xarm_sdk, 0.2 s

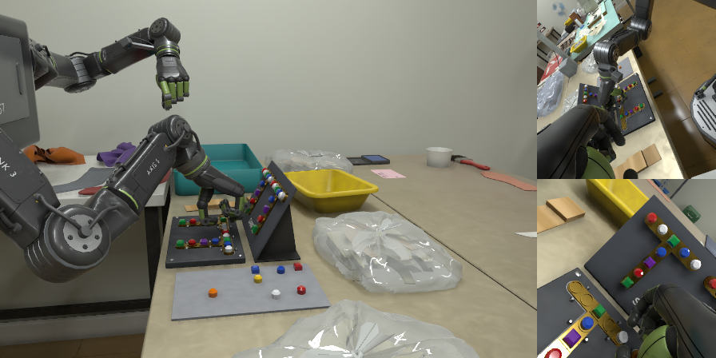R 463 49 784, -1 0 -100, 97 26 -1, 12, tips 18 28 107, 17 66 108, 7 43 73, -9 41 64, -22 40 57. L 342 338 997, 0 0 -100, -17 99 0, 17, tips 17 -25 106, 17 -70 108, 6 -44 74, -10 -40 66, -21 -39 59. Base. Camera 420 -847 1098, 15 96 -23, 99 -15 0
right.set_servo_cartesian([463.0, 48.9, 783.9, -179.6, -0.2, 104.8])
right.set_gripper_position(109)
right.move_thumb(17.6, 27.6, 106.6)
right.move_index(17.3, 66.3, 107.8)
right.move_middle(6.5, 43.3, 72.7)
right.move_ring(-9.5, 40.5, 63.7)
right.move_little(-21.6, 40.2, 57.4)
left.set_servo_cartesian([342.3, 338.2, 997.3, 179.7, -0.1, -170.4])
left.set_gripper_position(152)
left.move_thumb(17.0, -24.6, 106.4)
left.move_index(17.1, -69.9, 107.9)
left.move_middle(6.4, -43.5, 73.8)
left.move_ring(-9.9, -40.1, 65.9)
left.move_little(-21.2, -38.9, 59.3)
base.move(0.0, 0.0, 0.0)

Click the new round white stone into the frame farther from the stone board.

right.set_servo_cartesian([455.3, 43.5, 783.8, -179.5, -0.2, 104.8])
right.set_gripper_position(98)
right.move_thumb(17.7, 28.0, 106.7)
right.move_index(17.6, 66.1, 107.9)
right.move_middle(6.5, 43.3, 74.3)
right.move_ring(-9.5, 40.4, 65.3)
right.move_little(-21.6, 40.2, 58.7)
left.set_servo_cartesian([342.1, 338.1, 997.5, 179.7, -0.1, -170.4])
left.set_gripper_position(154)
left.move_index(17.1, -70.1, 107.9)
left.move_middle(6.4, -43.3, 73.7)
left.move_ring(-9.9, -40.1, 66.1)
left.move_little(-21.1, -39.4, 58.6)
base.move(0.1, 0.0, 0.0)
